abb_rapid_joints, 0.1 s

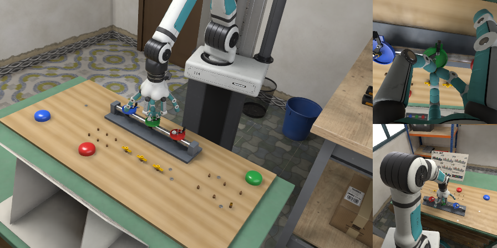R joints 17 14 127 0 40 -46, 453 -118 103, 0 0 -100, 87 50 0, 4, tips 0 -10 132, 94 -30 143, 6 8 133, -7 8 132, -94 -30 143. Torso joints 602. Base. Camera 1396 268 812, -78 -21 -58, -34 93 12
MoveAbsJ [16.7,13.9,126.5,-0.1,39.7,-46.4], vmax, fine, tool0;
g_MoveTo 4.0;
Set_thumb [0.0,-9.7,132.3];
Set_index [93.6,-30.2,142.9];
Set_middle [5.8,8.2,132.8];
Set_ring [-6.6,7.9,132.5];
Set_little [-94.0,-30.1,142.8];
Set_torso [602.0];
Set_base [0.0,0.0,0.0];

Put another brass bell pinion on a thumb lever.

MoveAbsJ [16.7,14.4,126.7,-0.1,39.0,-46.5], vmax, fine, tool0;
g_MoveTo 0.0;
Set_thumb [0.0,-7.0,129.6];
Set_index [94.0,-30.5,142.6];
Set_middle [2.5,5.8,129.8];
Set_ring [-5.0,4.4,130.5];
Set_little [-94.1,-30.5,142.8];
Set_base [0.0,0.1,0.0];
